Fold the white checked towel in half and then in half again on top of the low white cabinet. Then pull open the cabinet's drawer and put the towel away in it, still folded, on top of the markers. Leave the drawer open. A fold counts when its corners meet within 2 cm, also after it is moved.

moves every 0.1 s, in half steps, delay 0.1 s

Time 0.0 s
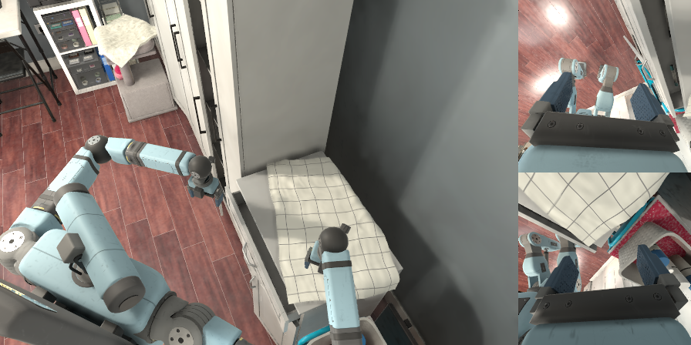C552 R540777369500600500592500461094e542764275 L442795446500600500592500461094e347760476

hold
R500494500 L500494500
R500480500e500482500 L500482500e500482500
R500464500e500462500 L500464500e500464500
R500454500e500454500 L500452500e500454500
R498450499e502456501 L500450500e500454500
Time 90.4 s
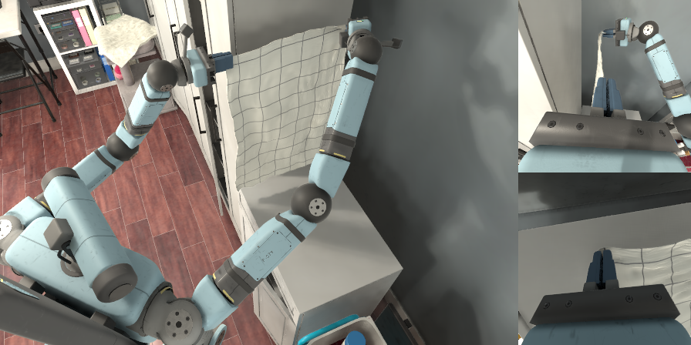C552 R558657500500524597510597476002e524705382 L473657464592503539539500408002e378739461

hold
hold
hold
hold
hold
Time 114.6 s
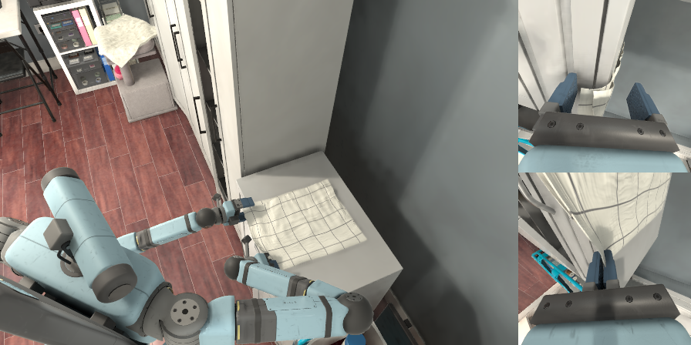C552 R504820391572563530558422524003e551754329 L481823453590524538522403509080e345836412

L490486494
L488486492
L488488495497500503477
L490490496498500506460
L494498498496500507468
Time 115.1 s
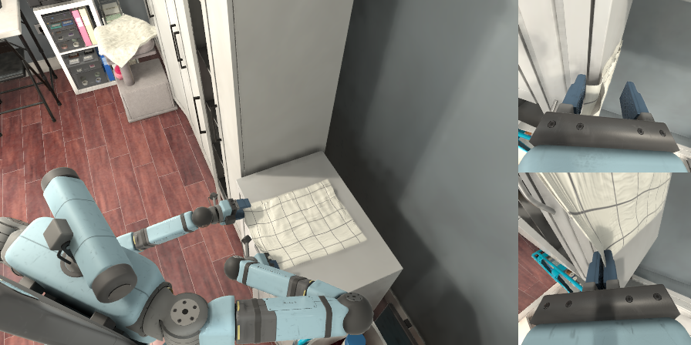C552 R504820391572563530558422524003e551754329 L477819451589526537525404510037e343836413

L500504497496500510500e501492517
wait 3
L502500501
hold
hold
L502500501
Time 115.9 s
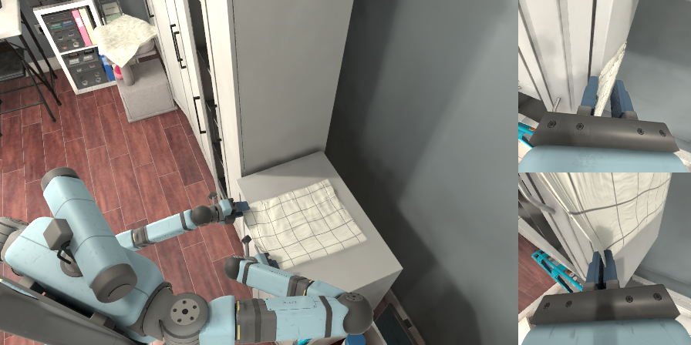C552 R504820391572563530558422524003e551753329 L477820451588531537529405511024e343835415

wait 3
L500502503
L500502506497500500493
L501502508
L499504510500500500484
hold
L499506502500500500494
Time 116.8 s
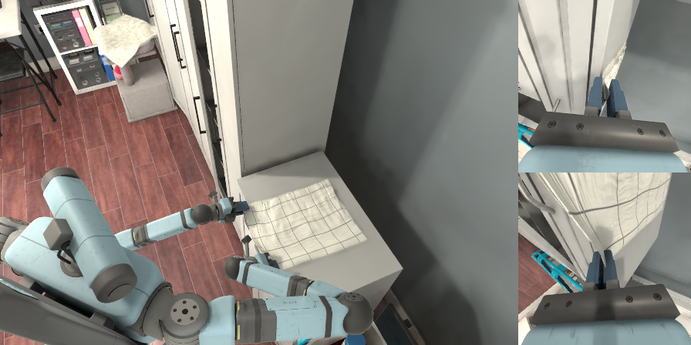C552 R504820391572563530558422524003e551753329 L477820453588531537529405512006e343834416

hold
L499504502
hold
hold
hold
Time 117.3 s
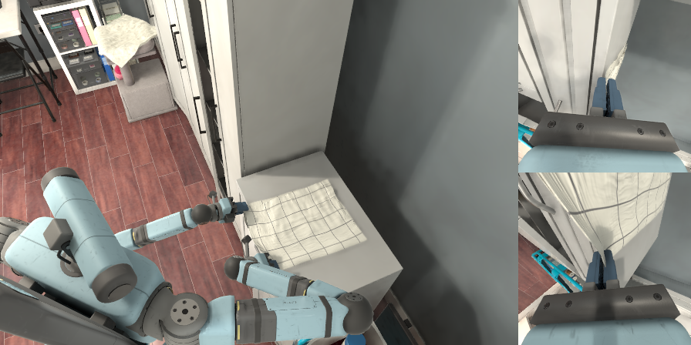C552 R504820391572563530558422524003e551753329 L477821453588531537529405512003e343835416

R503496503496500507500 L503490503497500503500
R506482505495500512500 L508476507498500506500
R511462509493500518500 L513454509495500512500
R517440514490500523500e505456449 L518436513494500516500
R520420517489500528500e503448442 L522418517492502522500e557448557
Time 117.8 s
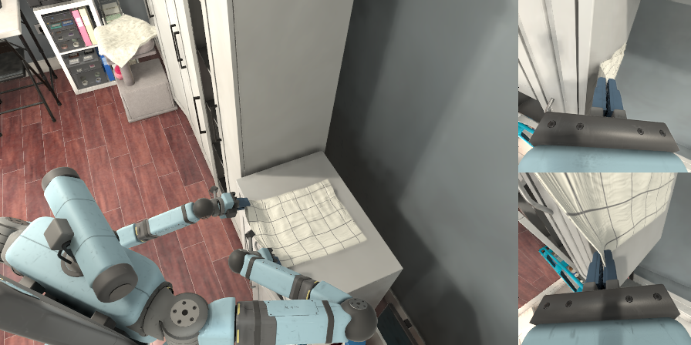C552 R507812393563573526568432528003e552747321 L480812455585539535536408516003e349830422

R521408521488500529500 L524408521490500523500e564436561
R517404520488500529500 L520402520490500523500e568430553
R511404518489500525500 L512404516490500523500e563430547
R504402514493500518500 L504400514492500522500e558430543
R497400513495500512500 L495398512493500520500e551430539
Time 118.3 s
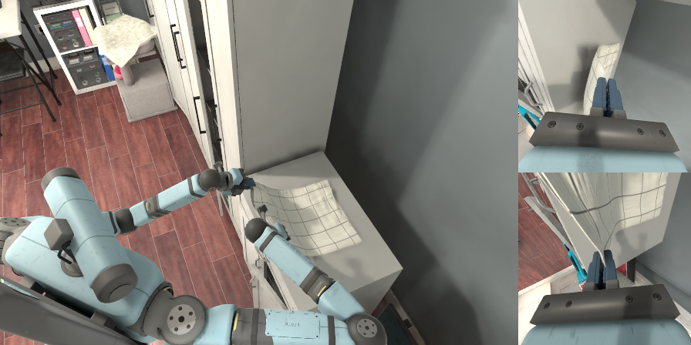C552 R511788398544588519581452534003e552738311 L484788460575558531553419523003e363815434

R489400509 L489398509493500518500e545430536
R485398508497500503500 L486398507493500518500e539424537
R483400507 L482398508493500518500e525410554
R482400506499500502500 L479398506493500518500e512396566
R472404499499500502500 L469404499493500518500e503396564
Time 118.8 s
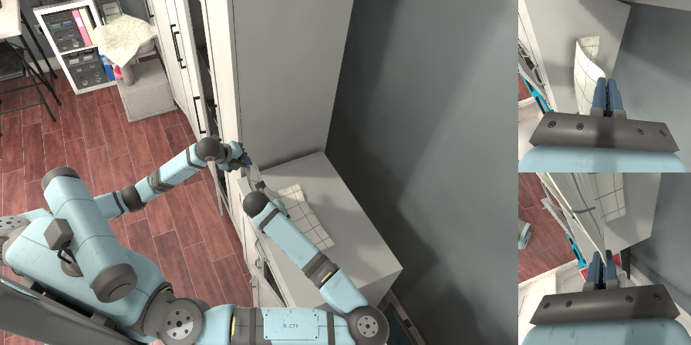C552 R507757400540590517583457535003e551727315 L480757462563573526568432528003e375788450

R461410493499500502500 L460410492493500518500e492396562
R448418484499500502500 L448418484491500519500e475394563
R437422478e487442531 L437422478490500521500e462390559
R433428474499500502500e480420520 L430428474490500521500e457394556
R433436474e472408508 L430436471491500519500e454396544
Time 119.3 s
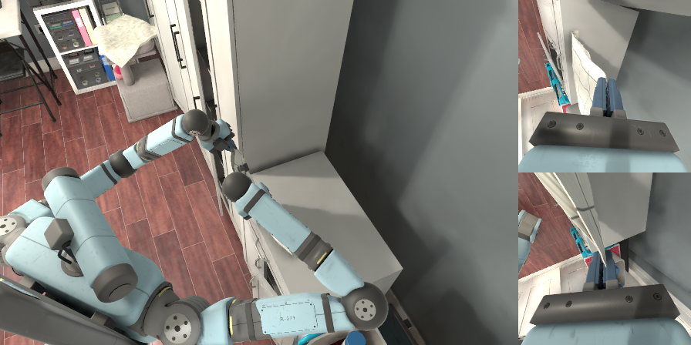C552 R492735395539591516584458535003e548712323 L465734457549585520578447533003e367759466

R442460476499504502500e473422503 L442460476493500518500e457420531
R456488480499506502500e477442499 L458488482494500513500e463450524
R479524490499508502500e487468497 L479524490495500509500e462472520
R497550500502510501500e499496502 L496550499e457482519
R518560507501508498500e509520502 L516560509500500497500e467494514
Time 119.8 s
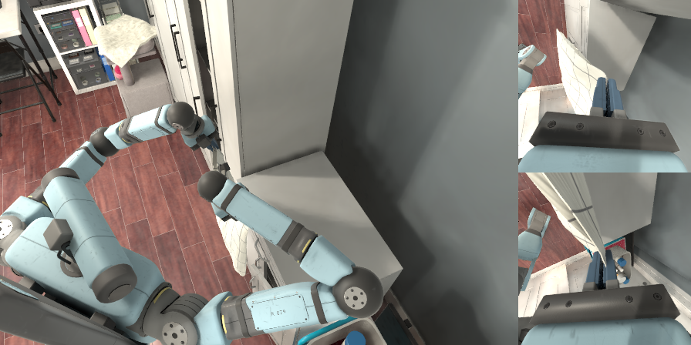C552 R482735391539591514586458530003e543699323 L455734453540590517583457535003e356745473

R535556515501504496500e514532496 L537558516504502490500e489514504
R555546522502498494500 L555546522506502487500e510522495
R569534528505492491500 L571532528507500482500
R579522531505492488500 L579520531508500478500
R582512534505492485500 L582514534510500477500
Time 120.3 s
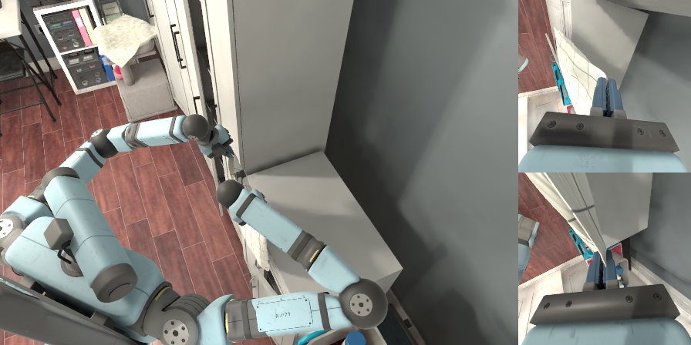C552 R498746397545588517582452531003e547709319 L471745460551583521577444532003e359749472

R582506537506494484500 L582506534511500475500
R579500534507496485500 L579498534510500477500
R570490529505498488500 L570490529509500481500
R558484524504498490500e500504484 L557482523507500482500e529490485
R538480517504500493500 L538478517506500487500
